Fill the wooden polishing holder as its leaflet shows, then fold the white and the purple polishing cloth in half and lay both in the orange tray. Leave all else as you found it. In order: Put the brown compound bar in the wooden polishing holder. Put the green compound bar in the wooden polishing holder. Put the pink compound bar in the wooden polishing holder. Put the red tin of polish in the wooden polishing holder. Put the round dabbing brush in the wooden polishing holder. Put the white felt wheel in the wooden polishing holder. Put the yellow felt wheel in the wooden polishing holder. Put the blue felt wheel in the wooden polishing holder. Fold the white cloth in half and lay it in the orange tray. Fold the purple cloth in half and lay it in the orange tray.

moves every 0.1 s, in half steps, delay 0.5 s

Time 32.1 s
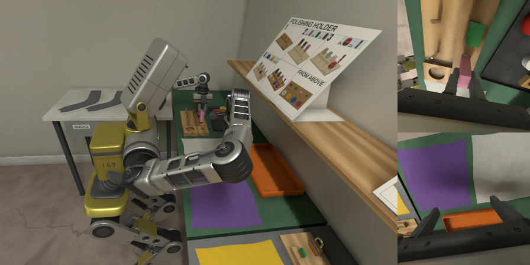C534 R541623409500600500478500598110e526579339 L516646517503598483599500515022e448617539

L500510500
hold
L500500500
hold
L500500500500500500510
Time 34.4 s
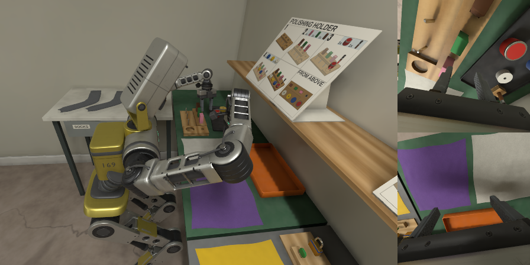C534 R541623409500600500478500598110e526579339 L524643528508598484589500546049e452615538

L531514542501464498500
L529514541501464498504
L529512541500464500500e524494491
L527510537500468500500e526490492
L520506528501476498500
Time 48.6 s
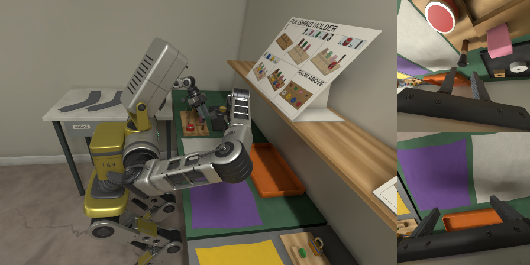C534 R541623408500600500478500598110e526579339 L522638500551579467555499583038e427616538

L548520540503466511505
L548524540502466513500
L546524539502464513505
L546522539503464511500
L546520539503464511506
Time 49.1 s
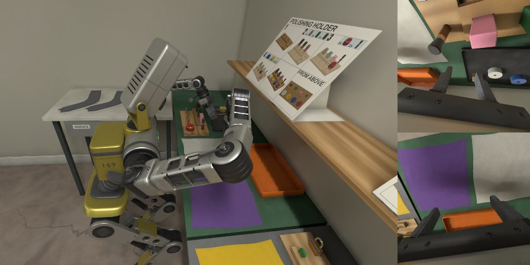C534 R541623409500600500478500598110e526579339 L535643511549586484526504597049e441618539

L546522539502464513500
L546522539500466512505
L543520537501468510500
L535516531502472508500
L527512521503480507500
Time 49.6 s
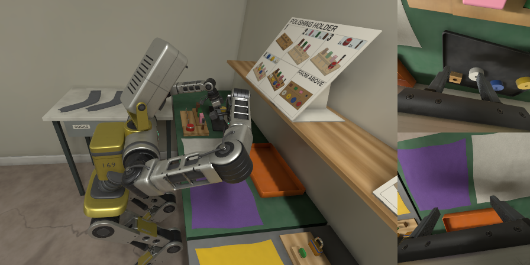C534 R541623408500600500478500598110e526579339 L548649522541591500492503600065e456619537

L517508515502488504500
hold
L502500501500498500503
hold
hold
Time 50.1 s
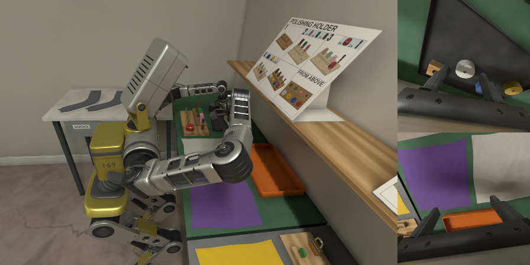C534 R541623408500600500478500598110e526579339 L559654532530595511463501593070e472619532

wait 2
L504518505
L509534508498502499500
L512540507
L511534504
L506520501
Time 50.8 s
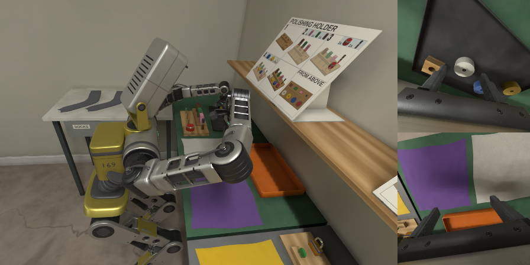C534 R541623409500600500478500598110e526579339 L560655533528595513460500591073e475619530

hold
hold
L500500500500500500468
hold
hold
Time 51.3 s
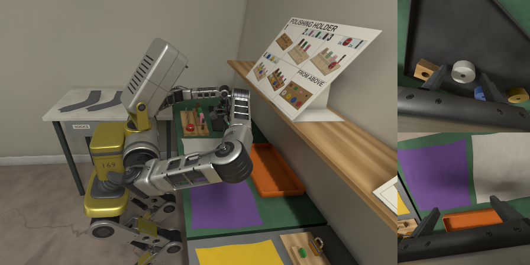C534 R541623409500600500478500598110e526579339 L562662535528595512460500592073e476622530

hold
hold
hold
L497478501500500500490e496484502
L492456502
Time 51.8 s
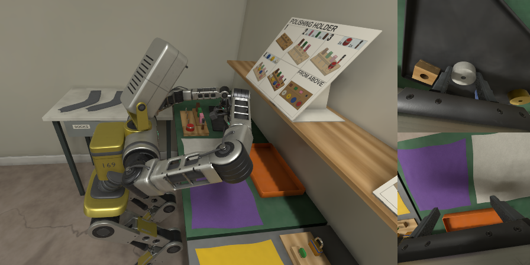C534 R541623408500600500478500598110e526579339 L563663535529595512460500592049e476623530

L470440508
L444438515
L419448522
L407460523
L400470524
L398470525
L398470525
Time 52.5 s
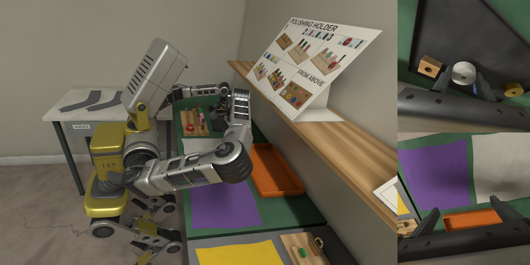C534 R541623408500600500478500598110e526579339 L560655535529595512460500592049e474619531

L400470526
L400470526
L398470525
L398474525
L398486525
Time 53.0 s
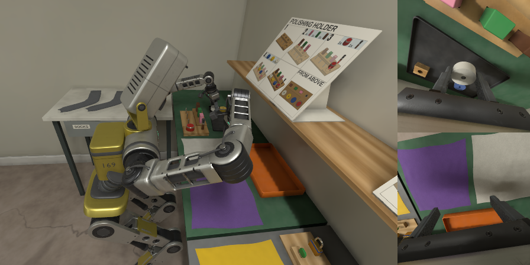C534 R541623409500600500478500598110e526579339 L535644541529595512460500592049e451617538

L409514523
L426540519e419506475
L456550511e442508479
L483546506e468506488
L496538502
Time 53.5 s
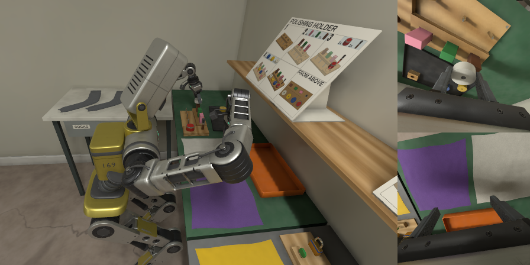C534 R541623408500600500478500598110e526579339 L507636548529595512460500592049e427616538

L500528500
L500514500
hold
L500500500
hold
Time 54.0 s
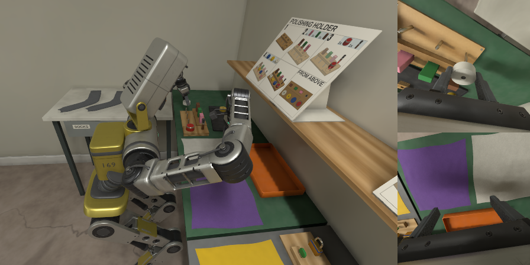C534 R541622409500600500478500598110e526579339 L491645552529595512460500592049e409617532

hold
L500506500
L502512501500498500500
L501514503
L500516500
L498522499
L500528500
